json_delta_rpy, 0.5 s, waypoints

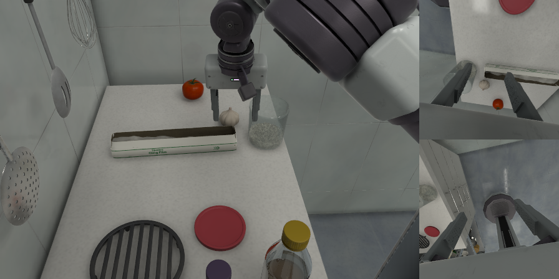R 511 54 275, 0 0 -100, 0 -100 0, 104. L 467 491 162, 10 -6 -99, 19 98 -4, 69. Camera -95 617 594, 75 -10 -65, -13 -99 0

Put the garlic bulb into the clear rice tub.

{"right": {"position": {"x": -0.1, "y": 0.0, "z": 0.3}, "rotation": {"roll": 0.1, "pitch": 0.0, "yaw": 0.0}}, "left": {"position": {"x": 100.1, "y": 20.4, "z": -58.0}, "rotation": {"roll": -2.2, "pitch": -11.4, "yaw": -16.9}, "grip": 0.65}}
